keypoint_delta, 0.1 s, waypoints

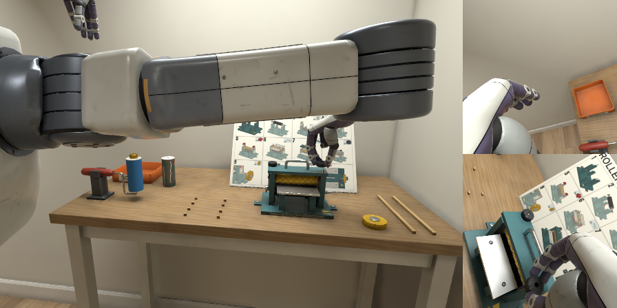R 236 183 682, 5 100 4, -54 -1 84, 17, tips 15 30 124, 23 62 125, 6 61 125, -10 42 56, -22 42 51. L -375 -141 759, 0 100 0, 16 0 -99, 96, tips 15 12 123, 21 -106 124, 4 -106 125, -13 -107 122, -28 -104 102. Base. Camera 335, 0 24 97, 100 -1 0

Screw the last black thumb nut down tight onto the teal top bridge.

R506501506496499518502500486t502516495i499491497m501493497r500499501l500500500 L500499500 B500500500
